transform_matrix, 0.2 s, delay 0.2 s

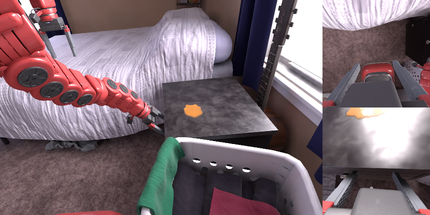R 471 -422 492, 20 -58 -79, -97 0 -24, 80. L 593 -23 834, 0 0 -100, 0 -100 0, 80. Camera -163 -440 1040, 82 4 -57, -2 -100 -10
right matrix: -0.139 -0.971 0.195 0.471 -0.816 0.001 -0.578 -0.422 0.561 -0.240 -0.792 0.492; gripper: 0.080
left matrix: 1.000 0.000 -0.002 0.593 0.000 -1.000 0.000 -0.023 -0.002 0.000 -1.000 0.834; gripper: 0.080

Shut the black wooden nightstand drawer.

right matrix: -0.142 -0.970 0.196 0.471 -0.808 -0.001 -0.589 -0.431 0.572 -0.242 -0.784 0.492
left matrix: 1.000 -0.001 -0.001 0.593 -0.001 -1.000 0.001 -0.024 -0.001 -0.001 -1.000 0.834
